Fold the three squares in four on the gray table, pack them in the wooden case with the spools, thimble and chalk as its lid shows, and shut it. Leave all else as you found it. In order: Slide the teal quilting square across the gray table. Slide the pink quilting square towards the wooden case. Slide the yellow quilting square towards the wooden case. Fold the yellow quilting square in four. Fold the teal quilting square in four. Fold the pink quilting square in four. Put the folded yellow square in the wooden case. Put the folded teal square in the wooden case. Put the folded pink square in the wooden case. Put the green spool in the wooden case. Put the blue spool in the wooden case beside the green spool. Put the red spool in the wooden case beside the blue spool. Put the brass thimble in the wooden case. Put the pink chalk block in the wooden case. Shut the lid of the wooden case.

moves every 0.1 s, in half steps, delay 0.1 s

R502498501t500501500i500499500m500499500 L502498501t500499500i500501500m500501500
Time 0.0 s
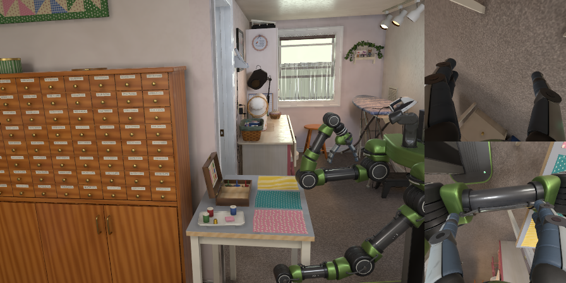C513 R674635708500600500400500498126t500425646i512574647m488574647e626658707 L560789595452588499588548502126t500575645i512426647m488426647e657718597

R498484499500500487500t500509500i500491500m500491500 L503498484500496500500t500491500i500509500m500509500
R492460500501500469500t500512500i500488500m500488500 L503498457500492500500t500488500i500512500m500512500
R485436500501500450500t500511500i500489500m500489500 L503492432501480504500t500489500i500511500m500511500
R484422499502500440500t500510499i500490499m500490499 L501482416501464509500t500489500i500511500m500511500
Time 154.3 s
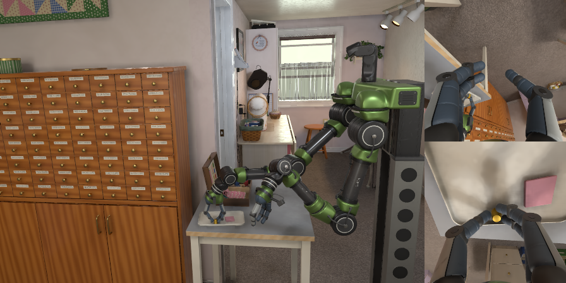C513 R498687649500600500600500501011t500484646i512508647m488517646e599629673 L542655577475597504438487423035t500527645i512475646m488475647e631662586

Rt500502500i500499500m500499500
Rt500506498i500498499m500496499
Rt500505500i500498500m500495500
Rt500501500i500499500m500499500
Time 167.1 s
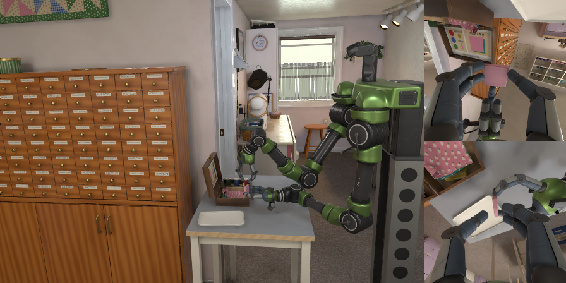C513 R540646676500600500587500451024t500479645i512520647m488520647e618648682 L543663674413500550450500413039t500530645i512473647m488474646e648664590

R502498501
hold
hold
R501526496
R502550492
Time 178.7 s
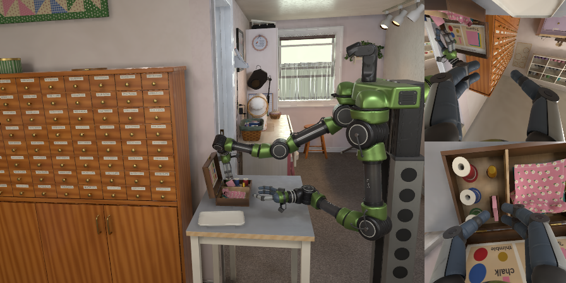C513 R522667753520598493484497401017t500483645i512518646m488516646e592618716 L553658657413500550450500413053t500536645i512465647m488465646e659664574

hold
hold
R496518501t500499500m500501500
R489536503
R489548501
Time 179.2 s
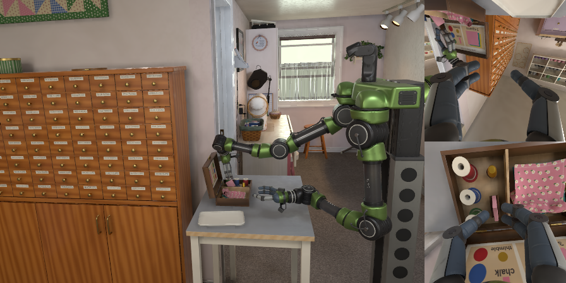C513 R522668754520598493483497401021t500481645i512519647m488518647e591616716 L553658657413500550450500413053t500536645i512465647m488465646e659664574

R494542500
R501530498
hold
hold
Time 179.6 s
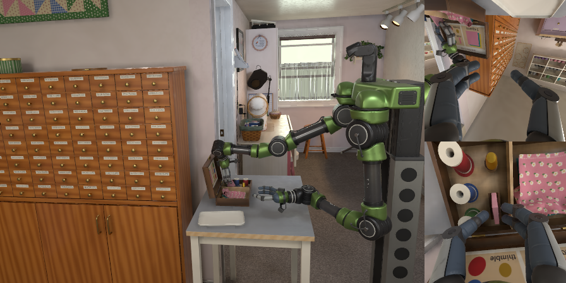C513 R520676754520598493483497401021t500480645i512519647m488518647e590614717 L553658657413500550450500413053t500536645i512465647m488465646e659664574

hold
hold
Rt500505500i500495500m500494500
hold
Rt500505500i500494500
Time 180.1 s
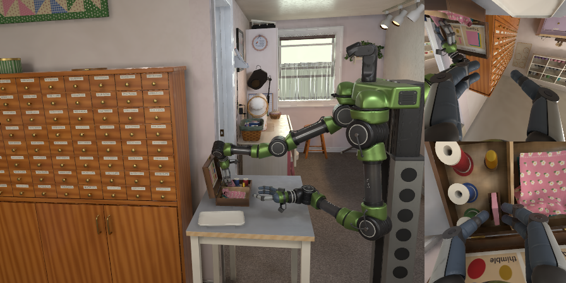C513 R520676754520598493483497401017t500482645i512517647m488516647e590614717 L553658657413500550450500413053t500536645i512465647m488465646e659664574

Rt500505500i500494500m500494500
Rt500505500i500494500m500494500
Rt500505500i500494500m500494500
Rt500501499i500498499m500498499
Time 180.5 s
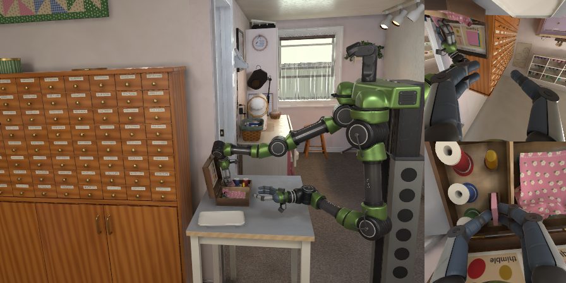C513 R520676754520598493483497401006t500487646i512511647m488511647e590614717 L553658657413500550450500413053t500536645i512465647m488465646e659664574

Rt500505498i500496498m500495498
Rt500509495i500493496m500493496
Rt500511495i500492496m500491496
R503494499500500506500
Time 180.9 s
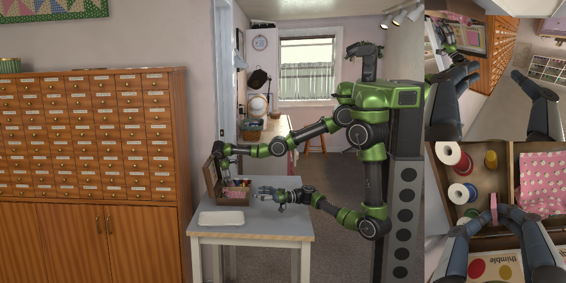C513 R520676754520598493483496401005t500488645i512510646m488510647e590614717 L553658657413500550450500413053t500536645i512465647m488465646e659664574

R504486499503500518500t500510496i500492497
R507482498506500529500
R511484497507500538500
R516488497506500542500
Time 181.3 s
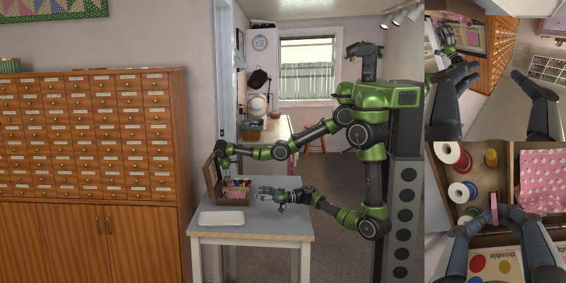C513 R520674754509599495484497401004t500489645i512510646m488510647e597627715 L553658657413500550450500413053t500536645i512465647m488465646e659664574

R518490497507500544500
R515492498505500537500
R509494499
R505496497501500509500
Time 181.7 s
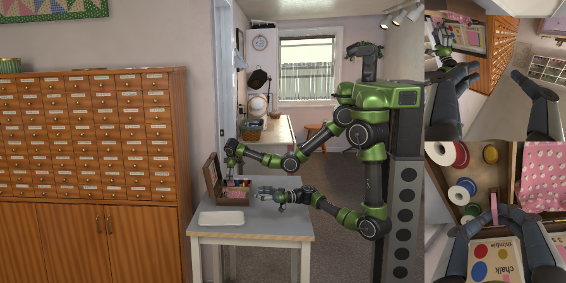C513 R522673754485599499485496401004t500489645i512510646m488510647e609640713 L553658657413500550450500413053t500536645i512465647m488465646e659664574

hold
R501498498
hold
hold
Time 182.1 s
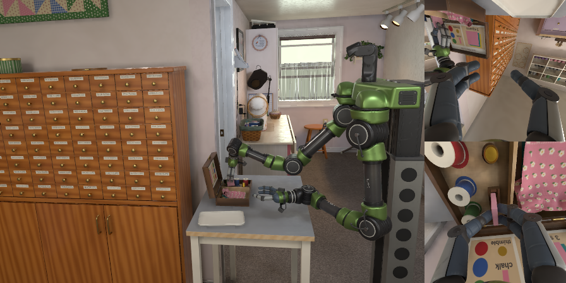C513 R522673754483599499485496401004t500489645i512510646m488510647e609640712 L553658657413500550450500413053t500536645i512465647m488465646e659664574

R503500497501500504500
R506502494503500511500
R509508492503500518500
R511512493504500520500
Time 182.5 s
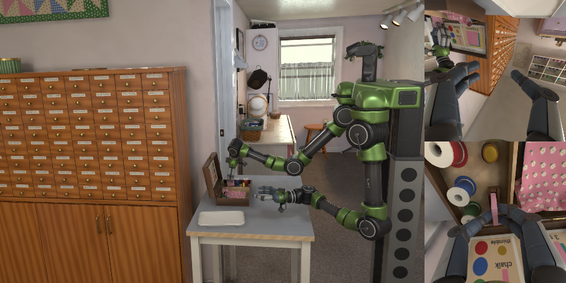C513 R523673753478598500485497401004t500489645i512510646m488510647e612643711 L553658657413500550450500413053t500536645i512465647m488465646e659664574

R509518497503500518500
R507522498
R504520499
hold
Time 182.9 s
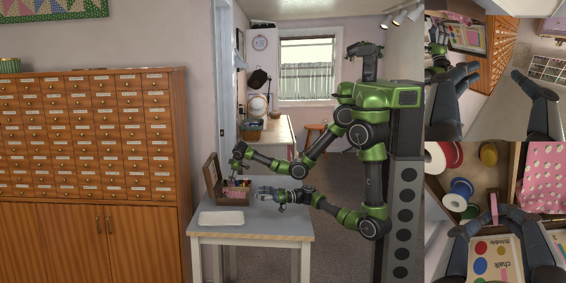C513 R523676753470595501485497401004t500489645i512510646m488510647e617646710 L553658657413500550450500413053t500536645i512465647m488465646e659664574

hold
hold
R503498499499500502500
R500494500501500504500
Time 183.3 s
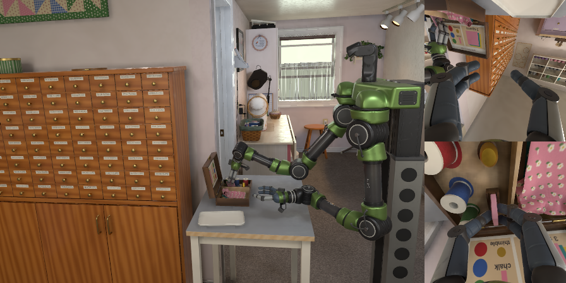C513 R523676753470595501485497401004t500489645i512510646m488510647e617646710 L553658657413500550450500413053t500536645i512465647m488465646e659664574

R500492500502500513500
R500492500504500522500
R502494501504500520500
R503496499502500513500
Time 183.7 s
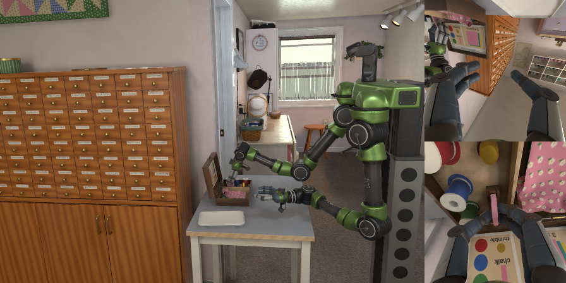C513 R523675753461592503485497401004t500489645i512510647m488510647e621649709 L553658657413500550450500413053t500536645i512465647m488465646e659664574

hold
hold
hold
hold
hold
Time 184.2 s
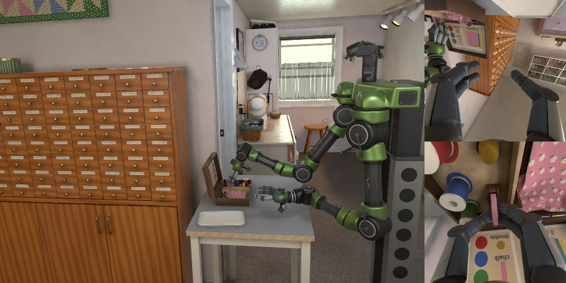C513 R523675753459591503486497401004t500489645i512510647m488510647e622650709 L553658657413500550450500413053t500536645i512465647m488465646e659664574

R503500499501500504500
R503502499502500507500
R503506499503500511500
R504506499502500513500
R507510498502500515500
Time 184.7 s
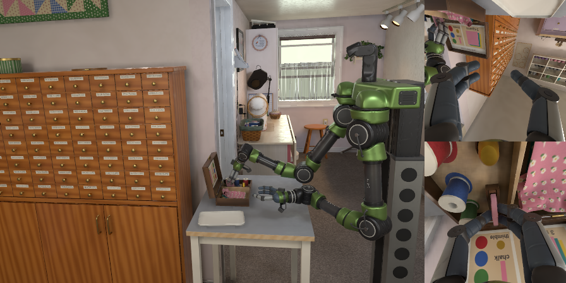C513 R523676753455589504486497401004t500489645i512510646m488510647e625652708 L553658657413500550450500413053t500536645i512465647m488465646e659664574

R507512498503500518500
R507512498502500515500
R507510498503500511500
R504506499
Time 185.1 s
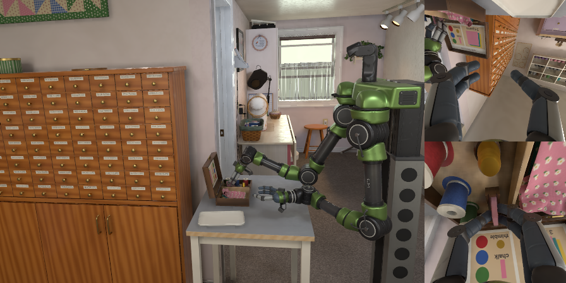C513 R523678753447585505486497401004t500489645i512510646m488510647e630655707 L553658657413500550450500413053t500536645i512465647m488465646e659664574

R504504499501500503500
hold
hold
hold
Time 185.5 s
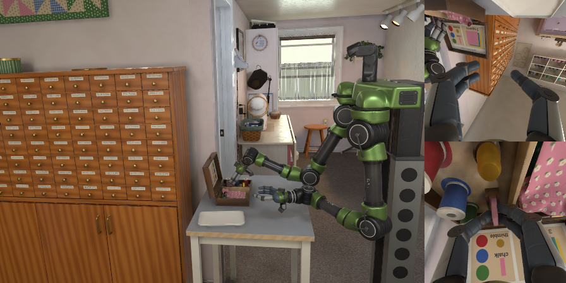C513 R524678753445583505486497401004t500489645i512510646m488510647e631655707 L553658657413500550450500413053t500536645i512465647m488465646e659664574

R503502499t500506497i500495498m500494497
R503500499t500501500i500499500m500498500
R501498498t500499500i500501500m500501500
R501490498t500498500i500503500m500503500
R501472498t500497500i500504500m500504500
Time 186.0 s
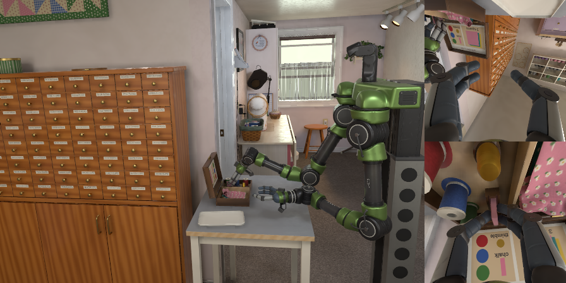C513 R524678753445584505486497401008t500486645i512511646m488511647e631655707 L553658657413500550450500413053t500536645i512465647m488465646e659664574

R503450499499500496500
R507432498496500474500i500503500m500504500
R514424496493500450500m500502500
R519422493489500427500
